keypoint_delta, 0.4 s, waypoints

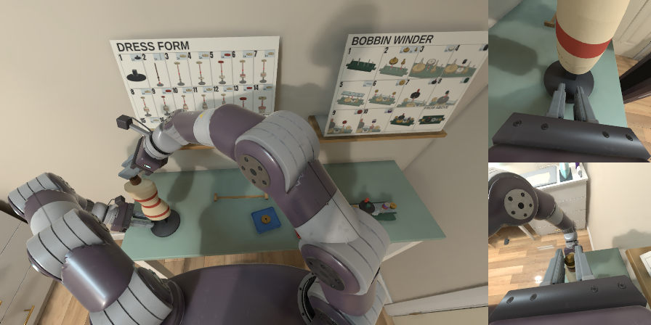R -314 451 341, -79 61 -8, -10 0 100, 22. L -361 771 334, 79 61 9, 11 1 -99, 20. Base. Camera 803, 0 78 63, 100 0 0

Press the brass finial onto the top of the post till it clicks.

R501506499498500523502500479 L500500500
